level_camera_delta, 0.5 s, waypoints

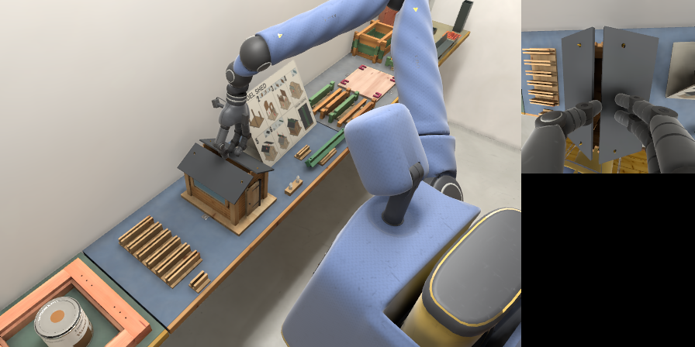R -81 860 966, -13 98 -14, 62 19 76, 21, tips 0 -22 176, 15 21 178, -15 23 178. Base. Camera 1066, 1 70 71, 100 -2 0

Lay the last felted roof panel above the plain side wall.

R502502502484500513490t500506499i500497499m500497499 B500500500
